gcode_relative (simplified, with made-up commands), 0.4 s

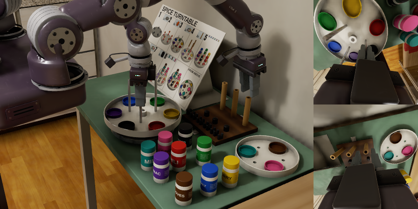R 630 -294 144, 18 -2 -98, -14 -99 -1, 32. L 341 -116 121, 0 0 -100, -68 -74 0, 8. Base. Camera -275 -1000 704, 53 69 -48, 79 -61 0

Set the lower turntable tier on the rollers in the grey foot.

T2 G91 G1 X0.6 Y0.3 Z-1.0 A-0.2 B0.2 C0.0 S27.6
